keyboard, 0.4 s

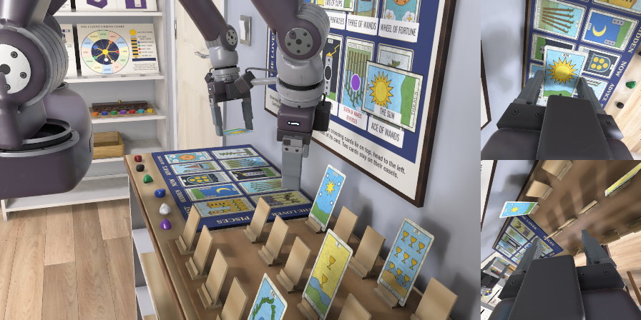R 95 276 749, 4 96 28, -24 28 -93, 79. L -8 351 1214, 16 98 -15, -93 10 -36, 70. Base. Camera 481, 1 34 94, 100 -2 0

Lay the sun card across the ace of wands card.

R> d37 f14 s96 k12 q26 l5 L> d1 f37 w103 i6 e2 j7 x2
